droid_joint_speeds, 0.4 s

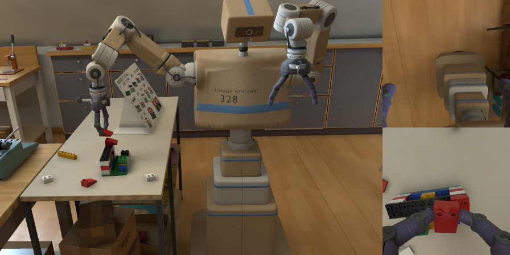R joints 6 134 -21 106 -60 37 -68, 252 -570 142, -2 0 -100, -100 9 2, 25, tips 0 -21 145, 0 21 146. L joints 155 -1 -128 77 -73 67 -114, 388 128 292, 0 0 -100, 0 -100 0, 126, tips 0 75 146, 0 -74 147. Torso joints 373. Base. Camera 1529 -171 666, -93 -4 -38, -3 100 -3

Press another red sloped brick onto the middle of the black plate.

[-0.46, -0.10, 0.28, -0.04, 0.20, -0.17, -0.12, 0.92, 0.000, 0.000, 0.000, 0.000, 0.000, 0.000, 0.00, 0.01, 0.01, 0.01, 0.00, -0.01, 0.01, 0.00, 0.000, 0.000, 0.000, 0.000, 0.000, 0.000, 0.000, 0.000, 0.000, 0.000]
